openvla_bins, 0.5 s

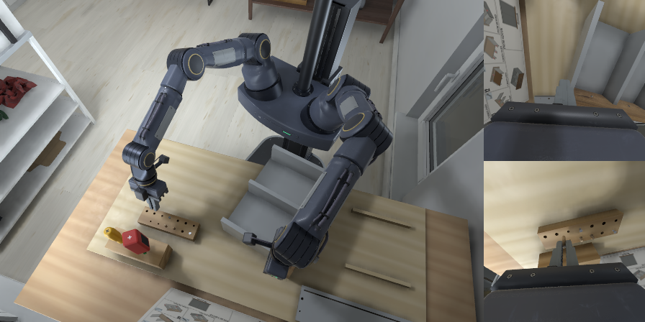R -294 151 947, -1 74 67, 91 28 -30, 6. L 82 260 762, -12 42 90, 35 -83 43, 0. Base. Camera 988, -2 -51 -86

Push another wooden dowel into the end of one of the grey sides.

160 124 134 138 200 136 0 202 161 139 143 106 170 0 128 128 128
